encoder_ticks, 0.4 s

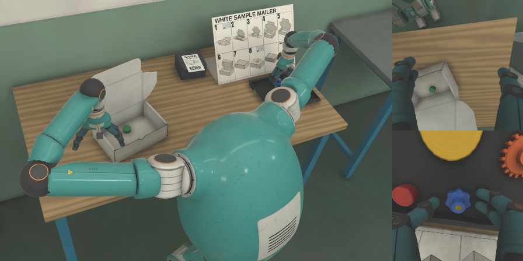R joints 93 98 -122 69 -53 55 65, 368 -665 823, -1 2 -100, 1 100 2, 58, tips 0 -38 145, 12 37 146, -12 37 147. L joints 83 90 -47 129 -73 97 128, 355 277 1021, -1 0 -100, 41 91 0, 126, tips 0 76 146, 12 -74 147, -12 -74 147. Torso joints 451. Base. Camera -476 669 2123, 47 -47 -75, -62 -78 10
3107,3164,664,2838,1446,2673,2792,58,0,-38,145,12,37,146,-12,37,147,2987,3070,1518,3515,1222,3149,3503,126,0,76,146,12,-74,147,-12,-74,147,451,0,0,2048

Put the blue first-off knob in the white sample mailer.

3099,3157,660,2834,1455,2663,2788,56,0,-36,145,12,35,146,-12,35,147,2986,3069,1517,3515,1221,3149,3503,126,0,75,146,12,-74,146,-12,-74,147,452,0,0,2048
